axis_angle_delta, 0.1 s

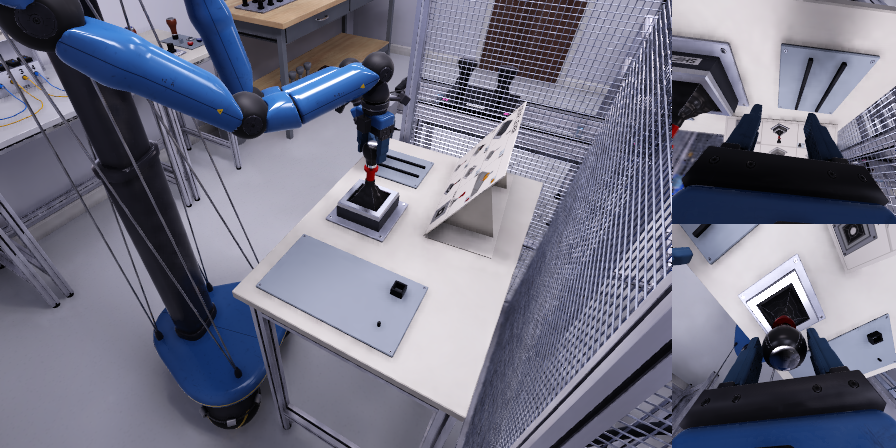R 527 181 211, 1 0 -100, 83 -56 0, 62. L 505 399 126, 48 -17 -86, 33 95 0, 60. Base. Camera 686 -707 786, -20 70 -68, 96 28 0

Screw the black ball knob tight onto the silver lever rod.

right position: 0.0 0.0 0.0; gripper: 6.7
left position: 0.0 0.0 0.0
base: 0.0 0.0 0.0
